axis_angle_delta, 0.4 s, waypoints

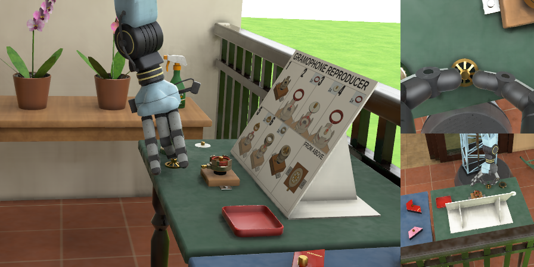R 547 -212 28, 27 -19 -94, -46 -89 5, 12, tips 0 -19 158, 30 116 164, 0 16 160, -30 119 162. Camera -1 -1462 453, 42 87 -26, 90 -42 5

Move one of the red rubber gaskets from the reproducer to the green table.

position: 5.7 -11.9 5.2; rotation: 0.39 0.71 0.58 24.3; gripper: 4.0; thumb: 0.0 -1.3 0.0; index: 0.0 0.9 -0.7; middle: 0.0 1.4 0.0; ring: 0.0 0.6 -0.5
